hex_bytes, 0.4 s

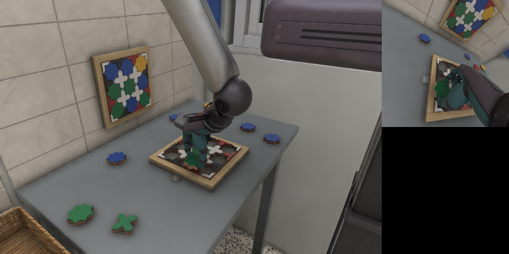R 8 385 555, 0 100 0, -52 0 85, 27, tips 15 17 124, 16 74 125, 6 44 64, -10 41 57, -22 41 52. Base. Camera 449, 0 47 89, 100 1 0

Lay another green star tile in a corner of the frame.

76F7C0840800800800DFE8008008008008008008008008007F48167F9800800800800800800
